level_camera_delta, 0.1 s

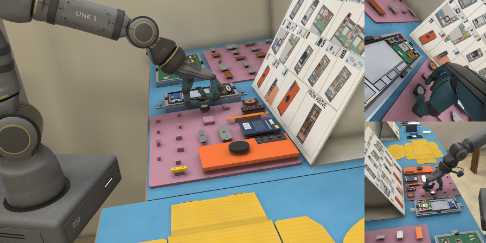R 4 331 852, 2 100 0, 100 -2 7, 14, tips 14 21 91, 14 58 91, 6 37 62. Base. Camera 352, -6 39 92, 99 14 0

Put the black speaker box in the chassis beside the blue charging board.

R500508500500500500501t500500500i500500500m500500500 B500500500
